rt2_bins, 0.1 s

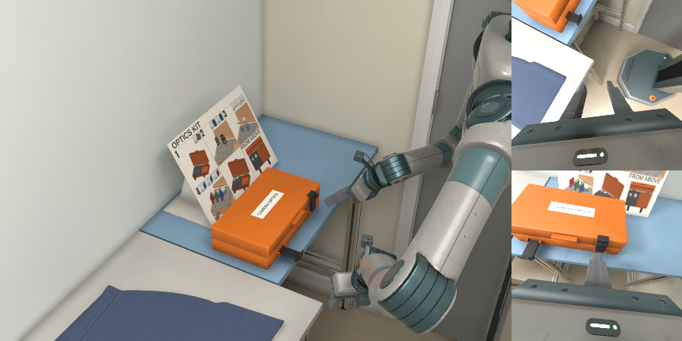R 462 -133 95, 69 -14 -71, -20 -98 0, 0. L 333 293 126, 28 -37 -89, -89 -45 -9, 50. Base. Camera 194 1455 1337, 25 -78 -58, -95 -30 0

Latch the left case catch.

0 128 147 125 128 128 128 255 128 128 128 128 128 128 156 128 128 128
